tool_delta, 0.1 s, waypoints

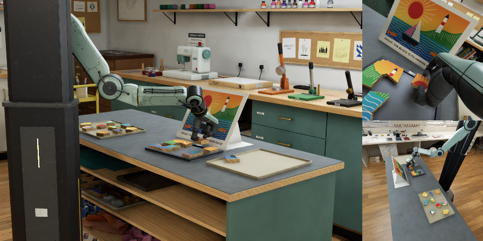R 90 547 2290, -15 98 15, 68 0 73, 19, tips 23 30 129, 23 82 131, 8 53 76, -13 51 67. Base. Camera 599, 0 20 98, 100 0 0

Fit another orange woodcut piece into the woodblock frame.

R493501506500499500485t500506498i501492497m500500500r500500500 B500500500
